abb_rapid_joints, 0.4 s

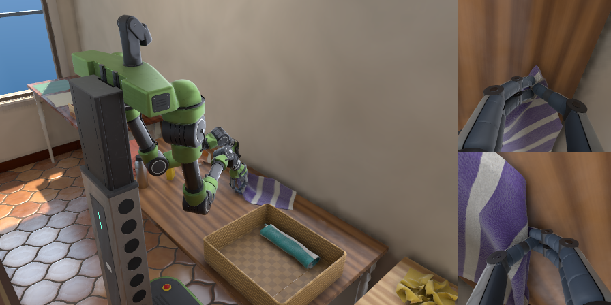R joints -32 9 93 -35 -76 -124, 529 -19 817, 5 -2 -100, -92 38 -6, 0, tips 0 -2 142, 12 1 145, -12 1 144. L joints -13 11 96 -15 -61 -160, 620 129 862, 14 1 -99, 99 8 14, 0, tips 0 6 142, 12 -7 144, -12 -7 144. Torso joints 629. Base. Camera -565 -1195 1920, 58 66 -48, 76 -65 1
T_ROB_R: MoveAbsJ [-32.2,8.8,92.7,-35.1,-75.7,-124.5], vmax, fine, tool0;
T_ROB_R: g_MoveTo 0.0;
T_ROB_R: Set_thumb [0.0,-1.9,142.4];
T_ROB_R: Set_index [11.5,0.7,144.8];
T_ROB_R: Set_middle [-11.5,1.2,144.5];
T_ROB_L: MoveAbsJ [-13.0,11.2,95.8,-15.1,-61.0,-160.4], vmax, fine, tool0;
T_ROB_L: g_MoveTo 0.0;
T_ROB_L: Set_thumb [0.0,5.9,141.5];
T_ROB_L: Set_index [11.5,-7.4,144.3];
T_ROB_L: Set_middle [-11.5,-7.2,143.9];
Set_torso [629.0];
Set_base [0.0,0.0,0.0];

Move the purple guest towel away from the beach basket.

T_ROB_R: MoveAbsJ [-33.5,6.5,95.5,-35.6,-76.8,-123.7], vmax, fine, tool0;
T_ROB_R: Set_thumb [0.0,15.5,131.7];
T_ROB_R: Set_index [11.5,-14.2,136.5];
T_ROB_R: Set_middle [-11.5,-12.8,137.2];
T_ROB_L: MoveAbsJ [-13.0,10.0,96.7,-15.2,-60.8,-160.3], vmax, fine, tool0;
T_ROB_L: Set_thumb [0.0,-8.6,133.7];
T_ROB_L: Set_index [11.5,4.9,139.0];
T_ROB_L: Set_middle [-11.5,4.0,138.8];
